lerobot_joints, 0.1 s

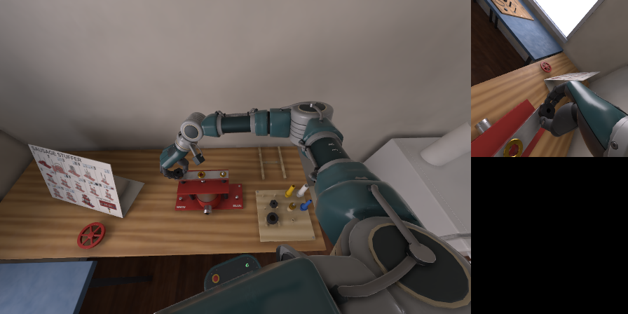R joints 70 28 -91 92 93 -47 -36, 484 75 275, 1 2 -100, -3 100 2, 27, tips 17 26 124, 24 68 124, 6 69 125, -10 41 57, -21 40 52. Torso joints 899. Base. Camera 119 -28 839, 53 -18 -83, -33 -94 0
{"j1.pos": 70.5, "j2.pos": 28.2, "j3.pos": -90.8, "j4.pos": 92.3, "j5.pos": 92.9, "j6.pos": -47.5, "j7.pos": -35.7, "grip.pos": 29, "thumb_x.pos": 17.0, "thumb_y.pos": 25.8, "thumb_z.pos": 123.7, "index_x.pos": 23.5, "index_y.pos": 67.9, "index_z.pos": 124.4, "middle_x.pos": 5.5, "middle_y.pos": 68.5, "middle_z.pos": 124.8, "ring_x.pos": -9.5, "ring_y.pos": 41.0, "ring_z.pos": 56.9, "little_x.pos": -21.4, "little_y.pos": 40.3, "little_z.pos": 51.6, "t1.pos": 899.0, "forward.pos": 0.0, "left.pos": 0.0, "turn_left.pos": 0.0}

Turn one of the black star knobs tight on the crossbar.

{"j1.pos": 70.3, "j2.pos": 30.5, "j3.pos": -92.8, "j4.pos": 99.2, "j5.pos": 72.8, "j6.pos": -41.9, "j7.pos": -4.1, "grip.pos": 13, "thumb_x.pos": 16.0, "thumb_y.pos": 51.2, "thumb_z.pos": 114.6, "index_x.pos": 21.8, "index_y.pos": 56.4, "index_z.pos": 121.0, "middle_x.pos": 5.3, "middle_y.pos": 53.9, "middle_z.pos": 119.4, "ring_x.pos": -10.5, "ring_y.pos": 42.0, "ring_z.pos": 55.9, "little_x.pos": -21.4, "little_y.pos": 41.3, "little_z.pos": 50.6, "t1.pos": 898.2, "forward.pos": 0.0, "left.pos": 0.1, "turn_left.pos": 0.0}
